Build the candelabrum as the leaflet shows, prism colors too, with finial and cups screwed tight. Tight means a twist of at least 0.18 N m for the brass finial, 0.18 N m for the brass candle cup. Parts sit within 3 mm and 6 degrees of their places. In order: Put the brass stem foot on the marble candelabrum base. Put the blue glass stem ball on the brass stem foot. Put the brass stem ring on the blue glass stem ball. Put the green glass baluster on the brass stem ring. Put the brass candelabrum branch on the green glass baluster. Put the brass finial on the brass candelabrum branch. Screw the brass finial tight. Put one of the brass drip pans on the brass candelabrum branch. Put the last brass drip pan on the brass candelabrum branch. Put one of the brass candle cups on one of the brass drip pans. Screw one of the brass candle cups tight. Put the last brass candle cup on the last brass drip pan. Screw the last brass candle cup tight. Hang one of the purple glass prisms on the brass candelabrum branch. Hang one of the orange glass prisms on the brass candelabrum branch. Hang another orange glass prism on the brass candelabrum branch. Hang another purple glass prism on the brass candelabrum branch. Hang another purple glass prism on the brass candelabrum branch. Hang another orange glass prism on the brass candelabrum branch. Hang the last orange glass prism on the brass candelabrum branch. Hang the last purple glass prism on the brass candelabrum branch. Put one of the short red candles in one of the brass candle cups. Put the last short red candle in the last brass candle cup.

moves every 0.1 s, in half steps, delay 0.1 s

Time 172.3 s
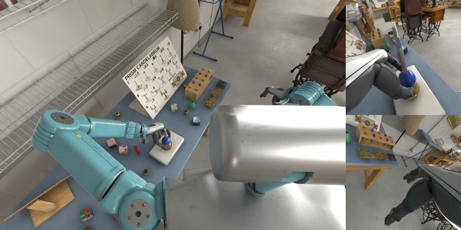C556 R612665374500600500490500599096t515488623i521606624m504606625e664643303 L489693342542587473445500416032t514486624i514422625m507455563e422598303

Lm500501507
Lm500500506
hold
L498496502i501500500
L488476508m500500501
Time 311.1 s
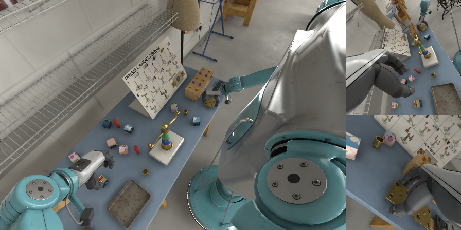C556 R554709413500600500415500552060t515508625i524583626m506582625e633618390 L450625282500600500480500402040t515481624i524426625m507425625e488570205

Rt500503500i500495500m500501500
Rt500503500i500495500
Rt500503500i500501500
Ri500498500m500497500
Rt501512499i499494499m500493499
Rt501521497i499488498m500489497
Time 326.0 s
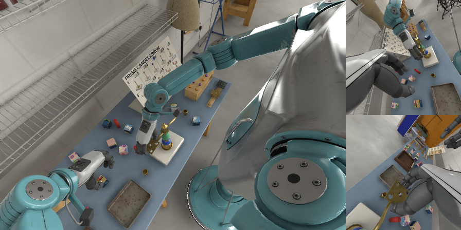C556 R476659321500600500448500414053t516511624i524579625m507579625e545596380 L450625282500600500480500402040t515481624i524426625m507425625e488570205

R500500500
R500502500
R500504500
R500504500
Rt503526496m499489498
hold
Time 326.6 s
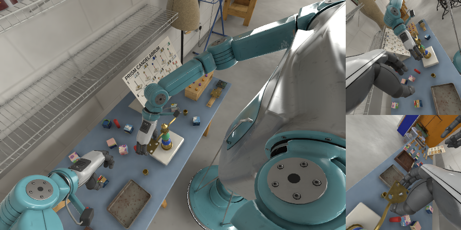C556 R476659321500600500448500414053t516511624i524579625m507579625e545596380 L450625282500600500480500402040t515481624i524426625m507425625e488570205

hold
R500500500
R500502500
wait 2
Rt501519498i499490499m499492498
Rt500507500i500497500m500497500
Rt500499500i500501500m500501500
Rt500499500i500501500
Rt500499500i500502500m500502500
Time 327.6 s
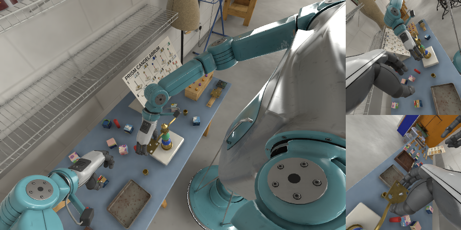C556 R476659320500600500448500414056t516509624i524580625m506580625e545596380 L450625282500600500480500402040t515481624i524426625m507425625e488570205

Rt500498500i500502500m500502500
Rt500495500i500506500m500506500
Rt500493500i500509500m500510500
Rt499495500m500508500
Rt499498500
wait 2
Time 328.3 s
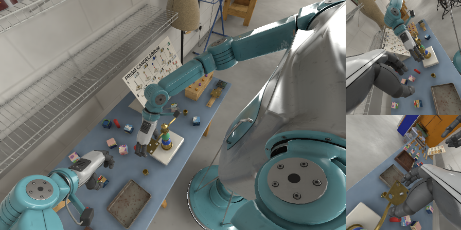C556 R476660321500600500448500414073t516503625i524590625m507590625e545596380 L450625282500600500480500402040t515481624i524426625m507425625e488570205

R500494500
R500474500
R499454506500502500500
R488452534500510500500
R476464569500518500500e503474543
R468482592500522500500
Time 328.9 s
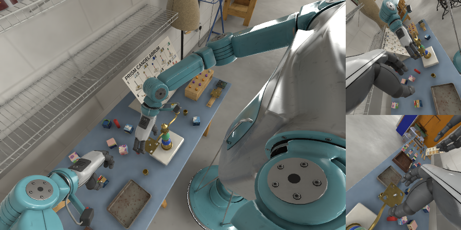C556 R475652323500600500446500416073t515503625i524590625m507590625e545593384 L450625282500600500480500402040t515481624i524426625m507425625e488570205

R465494602500524500500
R468500604500526500500
R476502607500526500500
R490502608500526500500
R506504609500526500500
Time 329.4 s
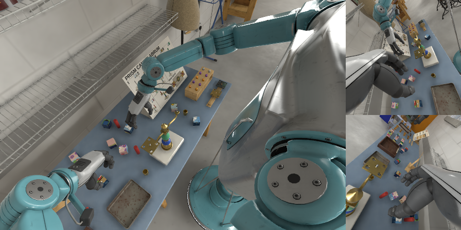C556 R467650349500600500429500430073t515503625i524590625m507590625e548590393 L450625282500600500480500402040t515481624i524426625m507425625e488570205

R520506607500528500500
R535506603500530500500e556498564
R546506599500530500500e564496566
R553506594500530500500e571496561
R562508590500528498500
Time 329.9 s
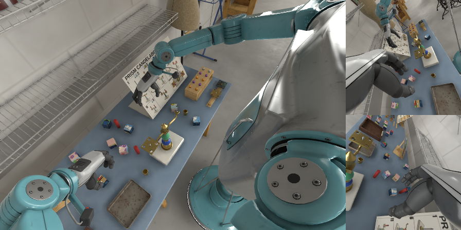C556 R473651377500600500413500450073t515503625i524590625m507590625e561590409 L450625282500600500480500402040t515481624i524426625m507425625e488570205

R567508586500528500500
R571510585500528500500
R573512581500526500500
R574516577500526498500
R579520572500526498500
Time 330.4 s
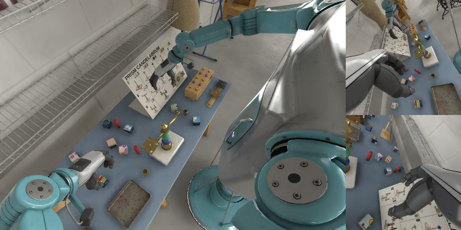C556 R490653400499600500403499474073t515503625i524590625m507590625e582589422 L450625282500600500480500402040t515481624i524426625m507425625e488570205

R582524567500528500500
R585528563500528500500
R588534555500528500500e577488511
R591538550500528500500
R592542544500526498500
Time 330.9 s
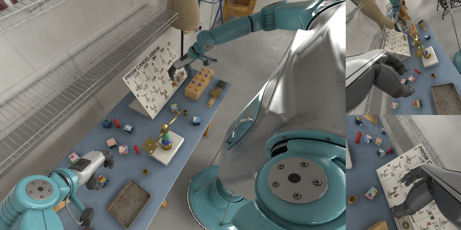C556 R512660418500600500400500499073t515503625i524590625m507590625e603588426 L450625282500600500480500402040t515481624i524426625m507425625e488570205

R593544538500526498500
R594548530500526500500
R593552526500526500500
R594554522500526500500
R594554520500526500500
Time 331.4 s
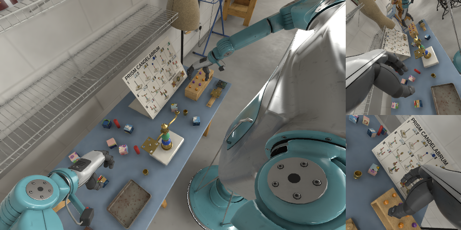C556 R536672427500600500403500523073t515503625i524590625m507590625e622586425 L450625282500600500480500402040t515481624i524426625m507425625e488570205

R594554518500526500500
R594554520500526500500
R590556519500526500500
R581556516500526498500
R555554509500518498500
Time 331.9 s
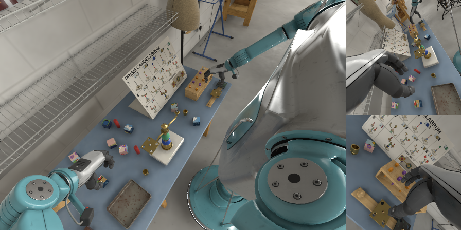C556 R560686433500600500411500545073t515503625i524590625m507590625e635589419 L450625282500600500480500402040t515481624i524426625m507425625e488570205

R532546505
R512528502
hold
hold
R500500500
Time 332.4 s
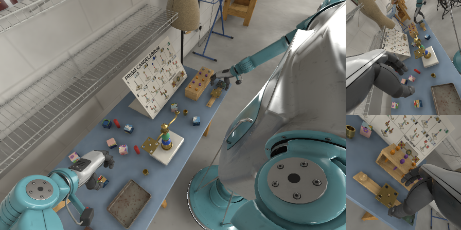C556 R569695434500600500415500552073t515503625i524590625m507590625e638594414 L450625282500600500480500402040t515481624i524426625m507425625e488570205

hold
R496510499
R489528496
R485542493
R487548494
R492546497
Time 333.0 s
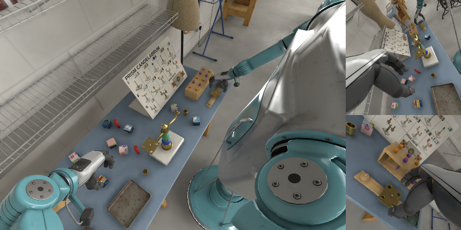C556 R567700434500600500415501552073t515503625i524590625m507590625e635599412 L450625282500600500480500402040t515481624i524426625m507425625e488570205

R496540497
R500528498
R500514500
hold
hold
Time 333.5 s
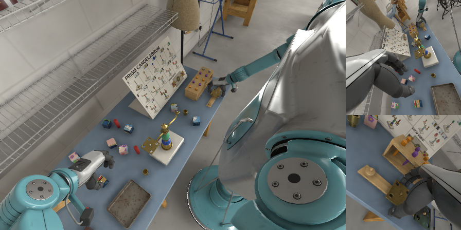C556 R566709433501600500415501552073t515503625i524590625m507590625e631606408 L450625282500600500480500402040t515481624i524426625m507425625e488570205

hold
Rt500505500i500495500m500495500
hold
Ri500495500m500495500
Rt500504500i500495500m500495500
Rt500504500i500495500m500495500
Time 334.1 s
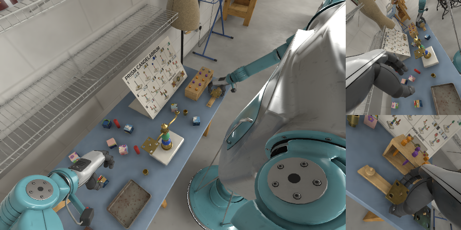C556 R566709433500600500415501552063t516507625i524585625m506585625e631606408 L450625282500600500480500402040t515481624i524426625m507425625e488570205

Rt500504500i500495500m500495500
Rt500504500i500495500m500495500
Rt499500500i500499500m500499500
Rt500509499i499496500m500496499
Rt501519498i499493499m500493498
Rt502525496i499489498m500489497
hold
Rt501525496i499487498m499487497
hold
R498486500
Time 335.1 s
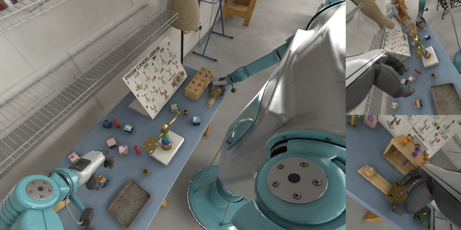C556 R566709433501600500415501552053t516512624i524580625m507580625e631606408 L450625282500600500480500402040t515481624i524426625m507425625e488570205

R498462500
R490440488e519456532
R473428469e515454531
R457422454e508462526
R450422447e503472521
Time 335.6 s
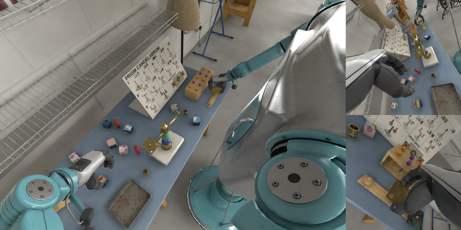C556 R563698430500600500415500552053t515512624i524579625m506579625e635599413 L450625282500600500480500402040t515481624i524426625m507425625e488570205

R447424444500502500500e495484515
R443428440e488496510
R442434437e481508505
R438438435e474520500
R438438435e466528494
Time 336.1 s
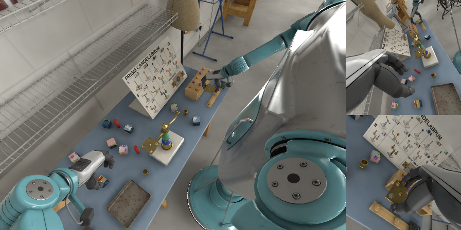C556 R549679415500600500415500553053t515512624i524579625m506579625e633596416 L450625282500600500480500402040t515481624i524426625m507425625e488570205

R436440432e457536489
R436442432500502500500e450542483
R435444430e441546480
R435444430e431548476
R435444430e423546473
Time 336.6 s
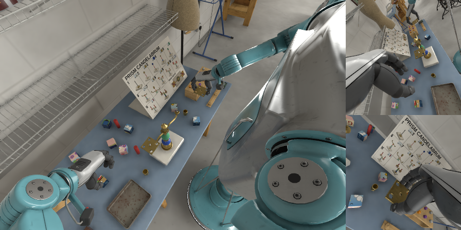C556 R533664397500600500416500554053t515512624i524579625m506579625e621606412 L450625282500600500480500402040t515481624i524426625m507425625e488570205

R435446430e414542467
R434446432500502500500e409536462
R434450432e405530460
R436458432e406522456
R449482445e431516462
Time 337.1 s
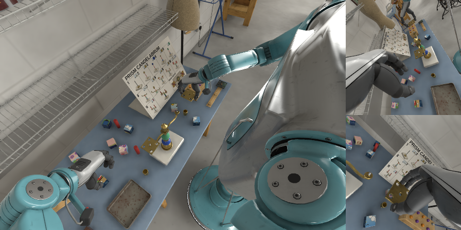C556 R516650379501600500416500555053t515512624i524579625m506579625e598616403 L450625282500600500480500402040t515481624i524426625m507425625e488570205

R471516469e472510475
R490528490e500508490
R500518498e507504497
hold
hold
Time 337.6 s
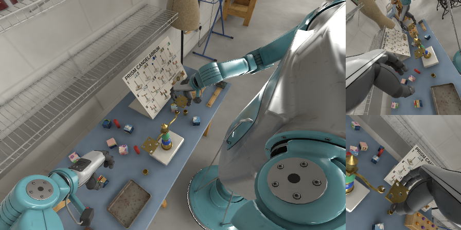C556 R509651371501600500416501555053t515512624i524579625m506579625e589619397 L450625282500600500480500402040t515481624i524426625m507425625e488570205

hold
R487504482500498502500
R472508463500496500500
R471512458500494500500
R477514468
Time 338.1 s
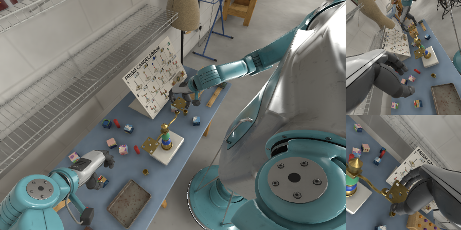C556 R506652367500600500416500554053t515512624i524579625m506579625e587619394 L450625282500600500480500402040t515481624i524426625m507425625e488570205

R489520484
R497520495
R500514498500498500500
hold
hold
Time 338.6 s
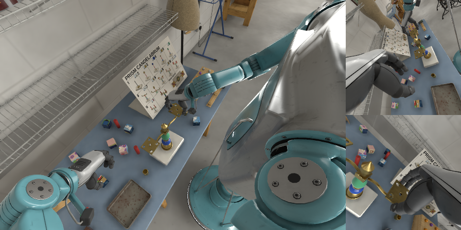C556 R503657363500600500414500552053t515512624i524579625m506579625e585621391 L450625282500600500480500402040t515481624i524426625m507425625e488570205

hold
R500504500
R500508500
R500510500
R500508500
